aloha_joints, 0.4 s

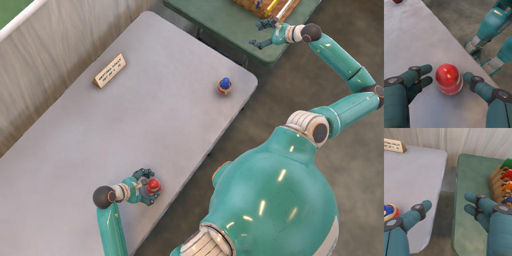R joints -22 63 53 115 -92 50 -111, 416 -557 919, 78 9 -61, 21 -97 13, 56, tips 0 -37 145, 12 36 147, -12 36 147. L joints 35 43 -9 118 -90 95 -164, 354 129 789, -23 -67 -70, -87 47 -17, 54, tips 0 36 145, 12 -35 146, -12 -35 146. Torso joints 401. Base. Camera 58 426 2245, 21 -35 -91, -78 -63 7
[0.617, 0.751, -0.156, 2.060, -1.569, 1.651, -2.867, 0.43, 0.000, 0.036, 0.145, 0.012, -0.035, 0.146, -0.012, -0.035, 0.146, -0.393, 1.095, 0.925, 2.000, -1.607, 0.865, -1.940, 0.44, 0.000, -0.037, 0.145, 0.012, 0.036, 0.147, -0.012, 0.036, 0.147, 0.401, 0.000, 0.000, 0.000]

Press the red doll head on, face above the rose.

[0.617, 0.751, -0.156, 2.061, -1.569, 1.651, -2.867, 0.31, 0.000, 0.028, 0.145, 0.012, -0.027, 0.147, -0.012, -0.027, 0.147, -0.393, 1.095, 0.925, 2.000, -1.607, 0.865, -1.941, 0.45, 0.000, -0.037, 0.145, 0.012, 0.036, 0.147, -0.012, 0.036, 0.147, 0.401, 0.000, 0.000, 0.000]
